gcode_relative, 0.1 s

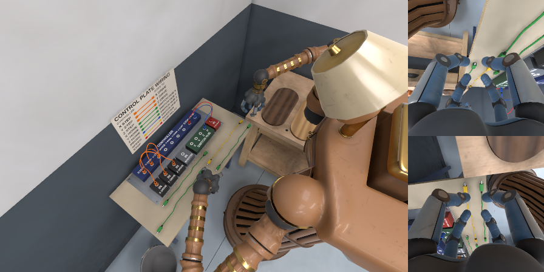R 410 -404 158, 1 3 -100, -54 84 2, 42, tips 0 -31 179, 32 0 179, 0 31 178, -32 0 179. L 420 128 84, 9 -50 -86, 59 72 -36, 43, tips 0 31 179, 31 -1 179, 0 -31 179, -31 0 179. Base. Camera 230 510 1221, 28 -46 -84, -86 -50 -1

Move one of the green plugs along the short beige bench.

T1 G91 G1 X-4.6 Y-3.2 Z-20.0 A-0.2 B0.1 C1.8 S42.6
T2 G91 G1 X0.3 Y0.0 Z-0.8 A0.0 B0.0 C0.0 S42.7
